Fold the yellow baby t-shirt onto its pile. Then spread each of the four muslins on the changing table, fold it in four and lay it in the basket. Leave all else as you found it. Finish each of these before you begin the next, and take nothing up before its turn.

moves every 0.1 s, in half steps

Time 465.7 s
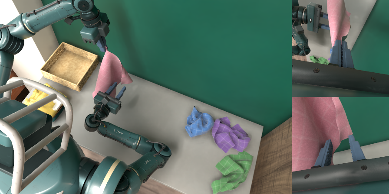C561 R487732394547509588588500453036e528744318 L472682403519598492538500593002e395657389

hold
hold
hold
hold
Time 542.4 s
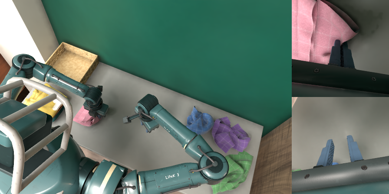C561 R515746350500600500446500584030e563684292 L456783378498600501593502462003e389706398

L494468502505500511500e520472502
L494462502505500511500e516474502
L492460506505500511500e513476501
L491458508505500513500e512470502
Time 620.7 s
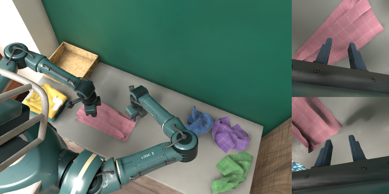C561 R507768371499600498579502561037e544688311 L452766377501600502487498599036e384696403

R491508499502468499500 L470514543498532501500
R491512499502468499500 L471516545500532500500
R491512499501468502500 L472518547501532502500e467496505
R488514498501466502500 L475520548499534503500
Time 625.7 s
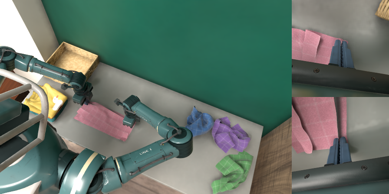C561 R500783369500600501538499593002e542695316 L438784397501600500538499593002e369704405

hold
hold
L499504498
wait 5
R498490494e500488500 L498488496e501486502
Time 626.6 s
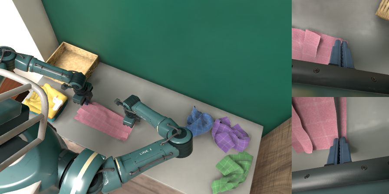C561 R500783369500600500538500593002e542695316 L438784397500600500538499593002e369704405

R497472493 L495470493
R497462493 L494462492
R496462491 L495462489
R495466487 L496464486
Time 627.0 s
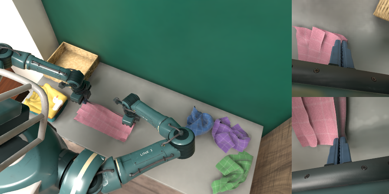C561 R499776367500600500538500593002e543691314 L437777395500600500538499593002e367699405

R494466485502500499500 L494466485
R491466480 L490468482502500499500
R490466476502500499500 L491468478504500498500
R489472474504500498500 L491470478504500500500
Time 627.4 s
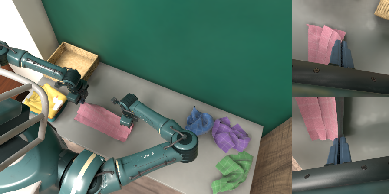C561 R497768363501600501538499593002e544688310 L436770391501600502538498593002e365695406

R489474474504500498500 L490474476
R489478474502500499500 L490478476502500499500
R489480474502500499500 L490482476504500498500
R489482474504500498500 L490484476504500498500e496486500
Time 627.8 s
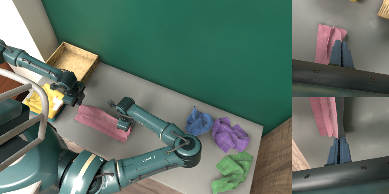C561 R495763357502600504538496593002e546686306 L434765386502600504538495592002e364693406

R489484474 L489484474e496486500
R488488472502500499500e503490486 L489486474502500499500e498488501
R489490474502500499500 L490490476502500499500
R493494483 L494494485
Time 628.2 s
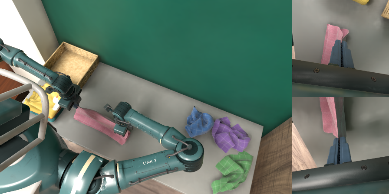C561 R493760352502600506538493592002e546685302 L432761380503600506538493592002e363690406

hold
hold
hold
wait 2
L500502500
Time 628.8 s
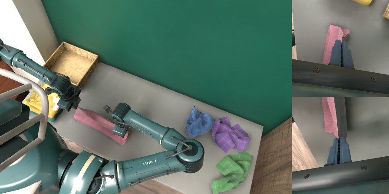C561 R492760351502600506538494592002e547685302 L431761380502600506538493592002e363690406

hold
hold
hold
R508510518493500503500 L506512515493500503500
R516522537485500506500 L513522531485500506500
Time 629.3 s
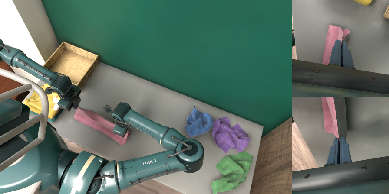C561 R493761352502600504538496593002e546685303 L432762381502600504538496592002e363691406

R516526543483500507500 L516526539483500507500
R516526539485500506500 L517524534484500504500
R514526533487500505500 L515524531486500504500
R513528531487500505500 L512526529489500505500
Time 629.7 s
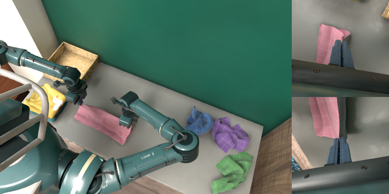C561 R496767361497600492538509592002e544687311 L435768388497600492538509592002e365695406

R513528531489500505500 L511528526489500505500
R513526529491500504500 L510528524491500504500
R511526526494500502500 L509528522494500502500
R510528524496500500500 L509528520496500502500
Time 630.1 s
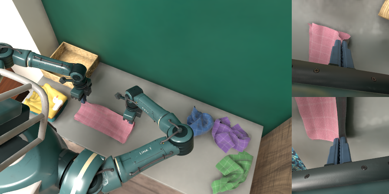C561 R499772367493599485537516591002e541691317 L437774394494599485537516591002e369700405

R509530520 L508528518
R508528518500500500500 L507528517
R506528515 L506528515500500500500
R505526511 L505526511e510510498
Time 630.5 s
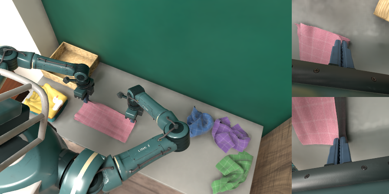C561 R501779371493598484537518591002e539694321 L439780397493598484537517591002e371703405

R502516506 L503516507e506500499
R502506504
hold
hold
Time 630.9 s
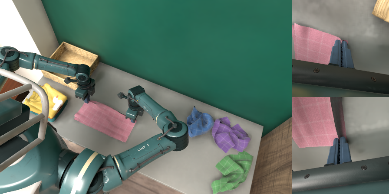C561 R501781372494598484537517591002e539696322 L439782398494599484537517591002e372704405

hold
L500500500
R500506500507500497500e500492500 L500506500507500497500
R501512502513500495510 L500512500513500495510
R501508502511500495504 L500510500511500495504
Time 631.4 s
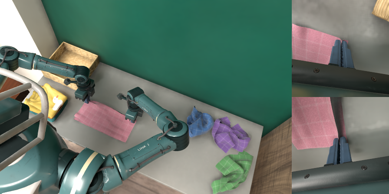C561 R501782373496599489537512592007e539695322 L439783398496599489538512592006e371703405

R502504504507500497503 L500506500507500497504
R502502506506500498500 L502502504506500498500
R503502507504500498513 L499502503504500498512
R503502507 L500502504504500498500
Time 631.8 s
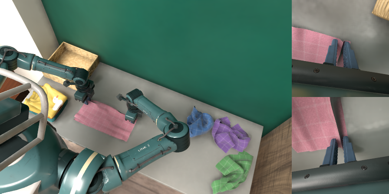C561 R502782374498600493538507592018e539694321 L439784398498600493538507592018e371703405

R503504507502500499509 L502502504502500499509
R503504507504500498500 L502502504502500499500
R503504507504500498506 L502502504502500499506
L502502504502500499500
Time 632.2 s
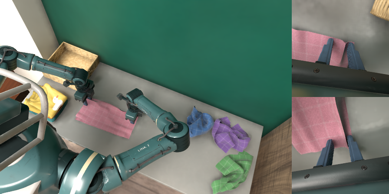C561 R502782375499600496538505592032e539694321 L439784399498600495538505592032e371703405

R502500504502500499504 L502498504504500498503
R501482502504500498500 L502482504504500498500
R501462502504500498500 L501462502504500498500
R500448500504500498500 L500448500504500498500
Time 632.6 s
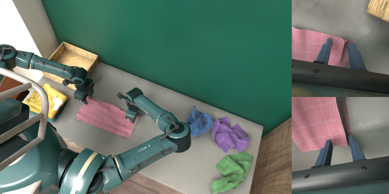C561 R502778376500600498538502593036e540692320 L440780400500600498538502592035e370700405

R500448500504500498500 L500448500504498498500
R498464501502502499500 L499462498
R499478503500506500500 L500478496502496499500
R496486506500512500500 L502488490502490499500
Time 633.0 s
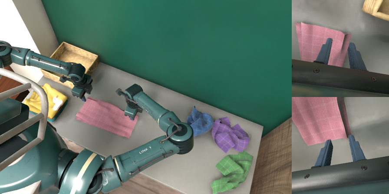C561 R502770376500600500540500592036e541689318 L440772399501600500536500593035e368696406

R492488508500516500500 L503488488502484499500
R490490507498518501500 L506488482502480499500
R488490507498522501500 L506490478502478499500
R487492510498526501500 L507490475500474500500
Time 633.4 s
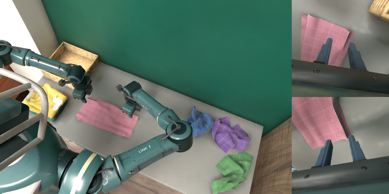C561 R500768377500600499552501585036e540688319 L441769396501600502523498597035e369695406

R483492511500530500500 L508492473500470500500
R483494511500532500500 L509494470500468500500e515492500
R483494511498532501500e488490518 L509494470501468497500
R481494512497532499500 L509494470501468497500
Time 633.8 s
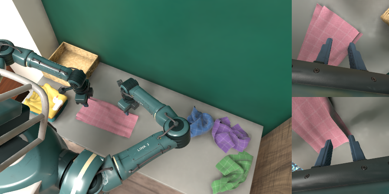C561 R496766380499600498571502571036e538687323 L443767389501600503499497600035e372694405

R479494513497534499500 L509494470499466498500
R481498510498534501500 L511496469498466501500
R482498510500532500500 L511498469500468500500
R481498510499532498500 L512500471499468498500
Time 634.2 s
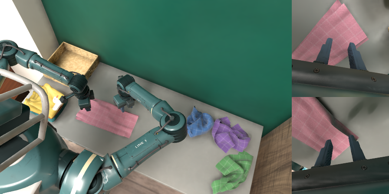C561 R492765382499600497586503551036e536687327 L445766383501600503474497597035e376695405

R481498510499530498500 L511500474499470498500
R480500509498528501500 L511500476499472498500
R482502508498528501500 L513502475499472498500
R482504508499528498500 L514504477500472500500
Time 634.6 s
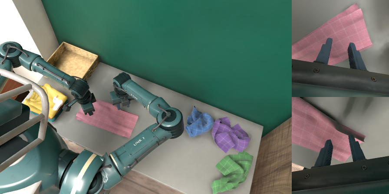C561 R488765384498600496595503530036e533687330 L448767377502600503453498588035e380696404

R480506509499528498500 L514506477500472500500
R479508507500528500500 L514506477499472498500
R479508507500528500500 L514508477499470498500
R480510509499528498500 L514510477499470498500e523508492
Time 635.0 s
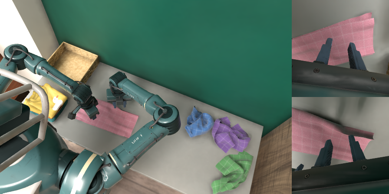C561 R483767386498600496600502509036e530688334 L451768372501600504435498576035e385699403

R478512509499530498500 L516512476499472498500e527508491
R477514508499530498500 L518514475499472498500e527512491
R476516506499530498500 L518516475497470499500e525514492
R475516508500530500500 L518514477499470498500e526518489
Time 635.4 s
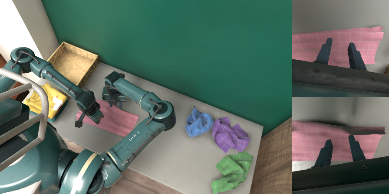C561 R478770387498600495599501486036e527689338 L454771367501600503420499560035e390701401

R475516508500530500500 L518516477499470498500e524516490
R475518506499530498500 L520518474499470498500e529520486
R476518506499528498500 L518518475500472500500e525518487
R485510506500518500500 L512510486500482500500
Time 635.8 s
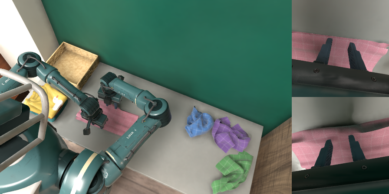C561 R473773389498600495594500465036e523691342 L458775362501600503409500540035e396705399

R494504502
hold
hold
hold
hold
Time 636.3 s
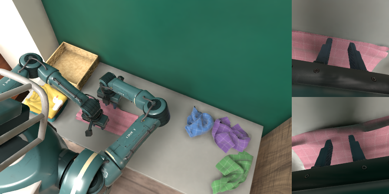C561 R472774389498600495592500462036e522692342 L459775361501600503407500538035e396705398

R502512504500500500503 L503512501500500500503
R504524505 L506524504498500501500
R505528507502500499500 L509530505
R506528508 L509530505
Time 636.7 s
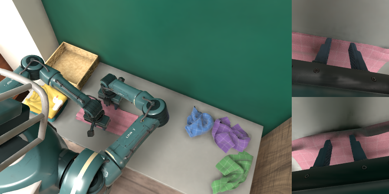C561 R473779391498600496592500462039e522694343 L460780362501600503407500538038e397708398

R503528507 L508530503497500499500
R503526507502500499500 L506526504
R503516503 L503516503
R503506501
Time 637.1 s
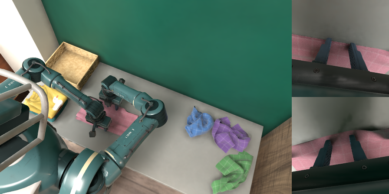C561 R474783392498600497592501462039e521697343 L461784363501600501407500538038e397711397

hold
hold
R502506499500500500490 L502504499500500500490
R502506499500500500490 L502504499500500500490
L500504500500500500490
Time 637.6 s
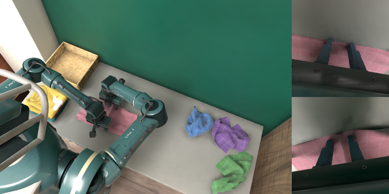C561 R474783392498600497592501462030e521697343 L461784362501600502407500538030e398711396

hold
R500506500498500501494 L500504500500500500494
hold
hold
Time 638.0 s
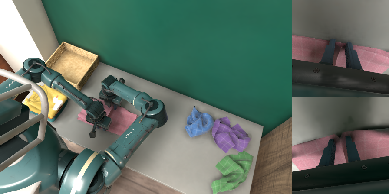C561 R474783392498600497593501462024e521697343 L461784362500600502408500538023e398711396

hold
R501506497499500498493 L501504502500500500493
hold
hold
